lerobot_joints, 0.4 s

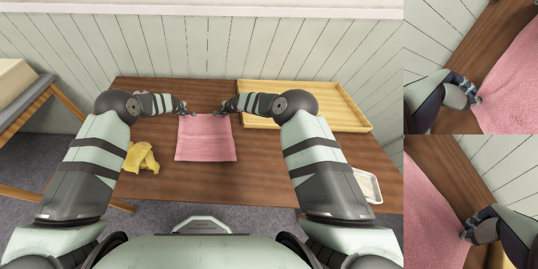R joints 104 1 22 62 16 -1 -14, 682 -121 16, 4 1 -100, 100 7 4, 6, tips 13 26 105, 18 46 106, 4 44 106, -11 40 102. L joints 104 -3 19 62 16 -1 -9, 679 98 15, 5 -1 -100, -100 8 -5, 6, tips 13 -27 105, 18 -47 105, 3 -46 106, -10 -40 102. Torso joints 701. Base. Head 0 55. Camera 124 0 623, 57 0 -82, 0 -100 0
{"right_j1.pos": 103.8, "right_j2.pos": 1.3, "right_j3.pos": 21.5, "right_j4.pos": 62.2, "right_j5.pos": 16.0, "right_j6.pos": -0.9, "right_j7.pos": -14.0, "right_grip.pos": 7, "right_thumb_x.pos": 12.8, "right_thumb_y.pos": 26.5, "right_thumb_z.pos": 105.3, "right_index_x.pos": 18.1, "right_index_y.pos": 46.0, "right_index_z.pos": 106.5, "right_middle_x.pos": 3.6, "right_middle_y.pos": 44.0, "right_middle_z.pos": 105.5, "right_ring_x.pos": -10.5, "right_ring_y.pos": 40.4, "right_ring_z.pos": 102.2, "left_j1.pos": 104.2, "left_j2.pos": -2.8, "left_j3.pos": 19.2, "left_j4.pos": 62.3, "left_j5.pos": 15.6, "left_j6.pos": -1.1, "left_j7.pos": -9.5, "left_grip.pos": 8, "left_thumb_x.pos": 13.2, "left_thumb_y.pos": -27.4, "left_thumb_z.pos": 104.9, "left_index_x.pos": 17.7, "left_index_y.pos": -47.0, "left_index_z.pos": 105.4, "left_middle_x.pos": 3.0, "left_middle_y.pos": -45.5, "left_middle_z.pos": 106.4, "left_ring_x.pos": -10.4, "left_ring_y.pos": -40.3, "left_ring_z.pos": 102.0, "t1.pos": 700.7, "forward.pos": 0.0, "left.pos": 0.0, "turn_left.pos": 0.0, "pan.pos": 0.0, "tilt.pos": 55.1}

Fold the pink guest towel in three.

{"right_j1.pos": 103.3, "right_j2.pos": 1.2, "right_j3.pos": 21.4, "right_j4.pos": 61.8, "right_j5.pos": 16.0, "right_j6.pos": -1.0, "right_j7.pos": -14.1, "right_grip.pos": 0, "right_thumb_x.pos": 14.9, "right_thumb_y.pos": 50.0, "right_thumb_z.pos": 96.1, "right_index_x.pos": 16.5, "right_index_y.pos": 30.7, "right_index_z.pos": 100.3, "right_middle_x.pos": 4.0, "right_middle_y.pos": 36.2, "right_middle_z.pos": 102.0, "right_ring_x.pos": -10.5, "right_ring_y.pos": 38.7, "right_ring_z.pos": 101.7, "left_j1.pos": 103.8, "left_j2.pos": -2.9, "left_j3.pos": 19.2, "left_j4.pos": 61.9, "left_j5.pos": 15.6, "left_j6.pos": -1.1, "left_j7.pos": -9.5, "left_grip.pos": 0, "left_thumb_x.pos": 12.1, "left_thumb_y.pos": -26.9, "left_thumb_z.pos": 104.8, "left_index_x.pos": 17.8, "left_index_y.pos": -38.8, "left_index_z.pos": 104.3, "left_middle_x.pos": 3.8, "left_middle_y.pos": -40.7, "left_middle_z.pos": 105.7, "left_ring_x.pos": -10.4, "left_ring_y.pos": -38.5, "left_ring_z.pos": 102.1, "t1.pos": 700.1, "forward.pos": -0.1, "left.pos": 0.0, "turn_left.pos": 0.0, "pan.pos": 0.0, "tilt.pos": 55.1}
